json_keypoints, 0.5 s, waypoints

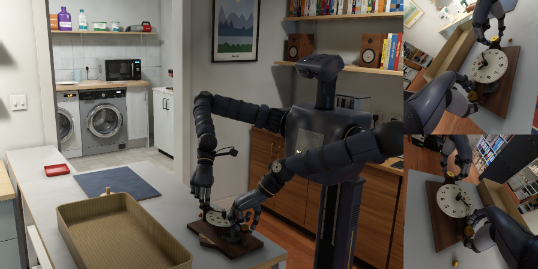R 518 -106 90, 0 0 -100, 69 73 0, 31, tips 15 24 124, 24 70 125, 6 69 126, -10 41 65, -22 40 58. L 509 101 91, 0 1 -100, -79 62 1, 31, tips 15 -24 125, 24 -69 125, 6 -70 125, -10 -40 66, -21 -39 58. Base. Camera 1219 914 666, -54 -81 -25, -83 55 1
{"right": {"points": [518.1, -105.8, 210.5, 500.3, -124.7, 90.6, 535.2, -87.7, 90.4], "thumb": [14.8, 23.8, 124.3], "index": [24.2, 69.8, 125.5], "middle": [5.8, 69.4, 125.8], "ring": [-10.3, 40.7, 65.4], "little": [-21.6, 39.6, 58.4]}, "left": {"points": [509.0, 100.1, 210.9, 489.0, 116.9, 91.1, 529.1, 85.4, 90.8], "thumb": [15.1, -23.6, 124.7], "index": [23.5, -69.4, 125.5], "middle": [6.0, -69.8, 125.3], "ring": [-9.7, -39.8, 65.6], "little": [-21.3, -39.0, 58.4]}, "base": [0.0, 0.0, 0.000]}

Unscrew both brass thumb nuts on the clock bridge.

{"right": {"points": [520.1, -106.9, 210.8, 495.2, -114.0, 90.9, 544.2, -100.1, 90.7], "thumb": [14.5, 24.1, 124.5], "index": [24.2, 69.0, 125.6], "middle": [5.8, 69.1, 125.9], "ring": [-10.3, 40.6, 65.3], "little": [-21.2, 39.1, 59.3]}, "left": {"points": [509.7, 99.4, 211.2, 500.6, 123.9, 91.3, 519.6, 76.4, 91.1], "thumb": [15.3, -23.8, 124.7], "index": [23.6, -68.6, 125.5], "middle": [6.0, -69.3, 125.2], "ring": [-9.7, -39.9, 65.9], "little": [-21.0, -39.1, 59.4]}, "base": [-0.1, 0.0, 0.000]}
